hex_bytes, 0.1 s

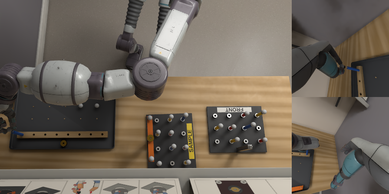R -646 838 318, 0 100 0, -47 0 -88, 119, tips 21 -14 152, 30 130 154, 6 130 155. L -514 1006 155, 12 91 -41, 88 9 46, 2, tips 21 -42 153, 24 -75 155, 9 -55 79. Camera 1154, 0 96 27, 100 0 0

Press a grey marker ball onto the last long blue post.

7FF7FF8008008008000008008008008008008008008008008027F980C800800800FF3800800800800800800800800800
